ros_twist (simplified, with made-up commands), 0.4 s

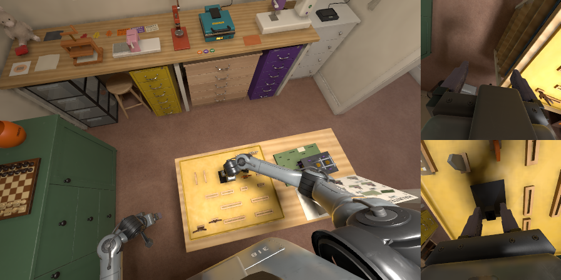R 306 -178 74, 0 0 -100, -98 19 0, 40. L 241 300 158, 0 0 -100, 7 -100 0, 93. Base. Head -23 69. Camera 211 -22 1051, 33 -14 -93, -39 -92 0

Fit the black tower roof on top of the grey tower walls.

right_twist: {linear: {x: 0.000, y: 0.001, z: -0.001}, angular: {x: 0.00, y: 0.00, z: 0.00}}
right_gripper: {position: 0.001}
left_twist: {linear: {x: 0.000, y: 0.000, z: 0.000}, angular: {x: 0.00, y: 0.00, z: 0.00}}
left_gripper: {position: 0.093}
cmd_vel: {linear: {x: 0.000, y: 0.000}, angular: {z: 0.000}}
head: {pan: 0.00, tilt: 0.00}
